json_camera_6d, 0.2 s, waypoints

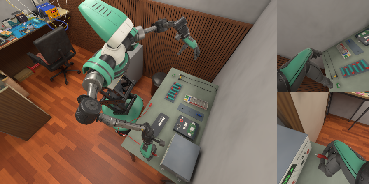R 98 396 825, 48 51 72, -54 81 -22, 1, tips 18 34 106, 18 56 108, 6 45 63, -10 43 56, -22 42 50. L 340 -254 906, 1 56 83, -91 -33 24, 96, tips 15 12 123, 21 -106 124, 4 -106 125, -13 -107 122, -28 -104 102. Base. Camera 945, -2 -56 -83
{"right": {"position": [0.098, 0.396, 0.825], "rotation": [0.694, 0.282, -0.662, -0.538, 0.814, -0.218], "gripper": 0.001, "thumb": [0.018, 0.034, 0.106], "index": [0.018, 0.056, 0.108], "middle": [0.006, 0.045, 0.063], "ring": [-0.010, 0.043, 0.056], "little": [-0.022, 0.042, 0.050]}, "left": {"position": [0.340, -0.254, 0.906], "rotation": [-0.407, 0.758, -0.509, -0.913, -0.329, 0.240], "gripper": 0.096, "thumb": [0.015, 0.012, 0.123], "index": [0.021, -0.106, 0.124], "middle": [0.004, -0.106, 0.125], "ring": [-0.013, -0.107, 0.122], "little": [-0.028, -0.104, 0.102]}, "base": [0.000, 0.000, 0.000]}

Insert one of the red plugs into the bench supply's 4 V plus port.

{"right": {"position": [0.101, 0.403, 0.829], "rotation": [0.695, 0.277, -0.664, -0.535, 0.815, -0.220], "gripper": 0.000, "thumb": [0.019, 0.046, 0.101], "index": [0.020, 0.046, 0.102], "middle": [0.006, 0.045, 0.063], "ring": [-0.010, 0.043, 0.055], "little": [-0.022, 0.042, 0.050]}, "left": {"position": [0.340, -0.254, 0.906], "rotation": [-0.407, 0.758, -0.510, -0.913, -0.329, 0.240], "gripper": 0.096, "thumb": [0.015, 0.012, 0.123], "index": [0.021, -0.106, 0.124], "middle": [0.004, -0.106, 0.125], "ring": [-0.013, -0.107, 0.122], "little": [-0.028, -0.104, 0.102]}, "base": [0.000, 0.000, 0.000]}
